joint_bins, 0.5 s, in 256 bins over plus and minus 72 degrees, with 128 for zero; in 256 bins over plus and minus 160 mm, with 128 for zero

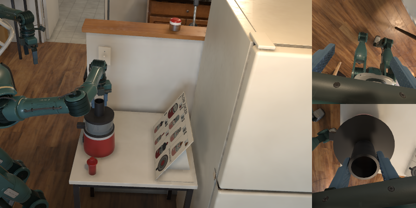R joints 110 46 -103 96 -77 90 -26, 482 -225 280, 0 0 -100, 97 -26 0, 50. L joints 133 48 -96 122 -52 97 -106, 310 167 401, 0 0 -100, 0 -100 0, 110. Torso joints 396. Base. Camera -221 -1457 1260, 54 63 -56, 79 -61 9

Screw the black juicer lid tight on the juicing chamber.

134 127 120 128 132 124 225 92 128 128 128 128 128 128 128 255 128 128 128 128
